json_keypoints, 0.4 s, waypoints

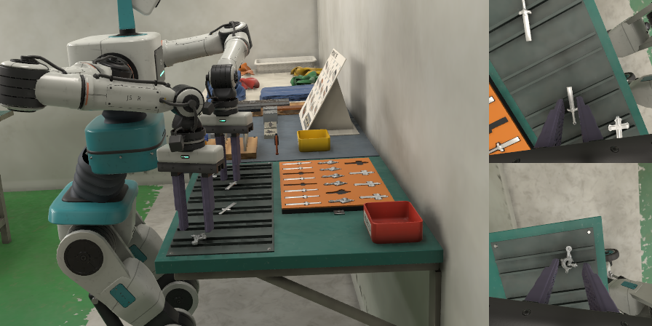R 234 -442 841, 0 0 -100, -93 36 0, 46. L 310 -95 840, 0 0 -100, -93 38 0, 24. Base. Camera 316 -1655 1291, 2 97 -26, 100 -4 -6
{"right": {"points": [234.2, -442.5, 960.8, 264.8, -454.0, 840.8, 203.6, -430.0, 840.8]}, "left": {"points": [309.7, -95.3, 960.5, 289.5, -87.1, 840.4, 330.5, -103.9, 840.6]}, "base": [0.0, 0.0, 0.000]}

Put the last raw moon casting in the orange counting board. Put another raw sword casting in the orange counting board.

{"right": {"points": [234.8, -442.7, 944.7, 265.5, -455.0, 824.8, 204.0, -431.5, 824.7]}, "left": {"points": [308.4, -95.5, 944.3, 288.2, -87.2, 824.3, 329.2, -104.0, 824.4]}, "base": [0.0, -0.1, 0.000]}
